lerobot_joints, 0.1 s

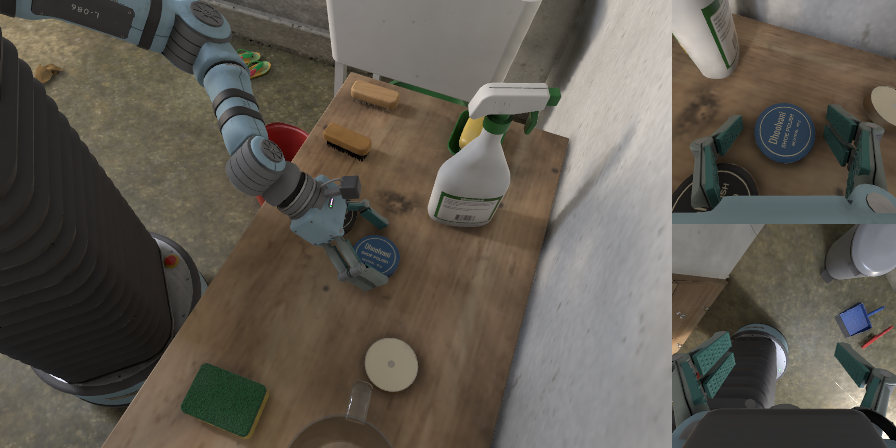R joints 34 0 81 0 -115 0, 455 -212 819, 0 0 -100, 0 -100 0, 120. L joints -5 56 90 11 -61 -102, 389 620 842, 43 62 -66, 87 -48 11, 100. Torso joints 332. Camera 673 454 1448, -50 17 -85, 34 94 -1
{"right_j1.pos": 34.0, "right_j2.pos": 0.0, "right_j3.pos": 81.4, "right_j4.pos": 0.0, "right_j5.pos": -115.3, "right_j6.pos": 0.0, "right_grip.pos": 100, "left_j1.pos": -5.0, "left_j2.pos": 55.5, "left_j3.pos": 89.6, "left_j4.pos": 10.8, "left_j5.pos": -60.5, "left_j6.pos": -102.3, "left_grip.pos": 83, "t1.pos": 332.2}

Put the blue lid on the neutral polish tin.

{"right_j1.pos": 34.0, "right_j2.pos": 0.0, "right_j3.pos": 81.4, "right_j4.pos": 0.0, "right_j5.pos": -115.3, "right_j6.pos": 0.0, "right_grip.pos": 100, "left_j1.pos": -5.1, "left_j2.pos": 55.8, "left_j3.pos": 89.4, "left_j4.pos": 11.5, "left_j5.pos": -60.1, "left_j6.pos": -102.2, "left_grip.pos": 55, "t1.pos": 332.2}
